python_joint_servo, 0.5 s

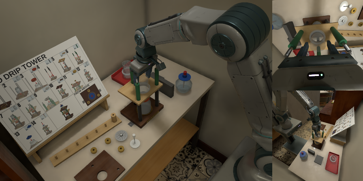R joints -19 25 -25 99 15 49 -14, 598 5 221, 16 1 -99, -4 100 1, 64. Torso joints 434. Camera 88 473 844, 54 -46 -70, -69 -72 -7
arm.servo_j([-0.340, 0.440, -0.440, 1.730, 0.269, 0.862, -0.246])
arm.gripper.move(0.064)
torso.move(0.434)

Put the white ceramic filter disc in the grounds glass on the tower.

arm.servo_j([-0.367, 0.346, -0.461, 1.632, 0.202, 1.041, -0.184])
